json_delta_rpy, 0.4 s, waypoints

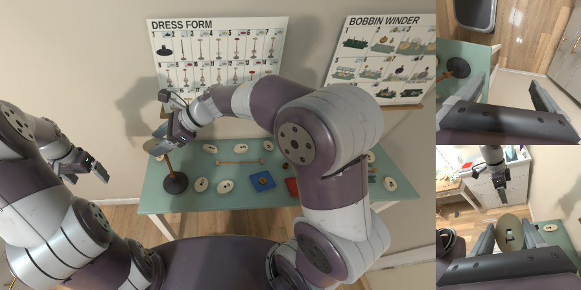R 371 159 368, -5 79 -61, 100 5 -1, 57. L 341 410 230, 0 0 -100, 0 100 0, 94. Base. Camera 17 -2 783, 63 -3 -77, -4 -100 0

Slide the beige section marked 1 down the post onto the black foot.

{"right": {"position": {"x": 66.2, "y": 13.7, "z": -9.5}, "rotation": {"roll": 0.2, "pitch": -0.3, "yaw": -0.3}, "grip": 0.56}, "left": {"position": {"x": 0.4, "y": 0.0, "z": -0.2}}, "base": {"forward": 0.1, "left": 0.1, "turn_left": 0.0}}
